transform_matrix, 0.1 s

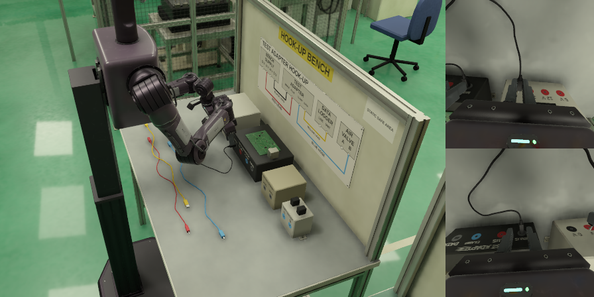R 458 83 88, 21 0 -98, 0 100 0, 29. L 434 231 91, 20 0 -98, 0 100 0, 11. Base. Camera -128 -1338 1237, 29 74 -61, 93 -36 0
right matrix: -0.978 0.000 0.210 0.458 0.000 1.000 0.002 0.083 -0.210 0.002 -0.978 0.088; gripper: 0.029
left matrix: -0.979 -0.002 0.202 0.434 -0.001 1.000 0.003 0.231 -0.202 0.003 -0.979 0.091; gripper: 0.011
base: 0.000 0.000 0.000

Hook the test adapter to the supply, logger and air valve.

right matrix: -0.978 0.001 0.207 0.448 0.001 1.000 -0.001 0.057 -0.207 -0.001 -0.978 0.095
left matrix: -0.979 -0.001 0.203 0.438 -0.001 1.000 0.001 0.219 -0.203 0.001 -0.979 0.072; gripper: 0.000
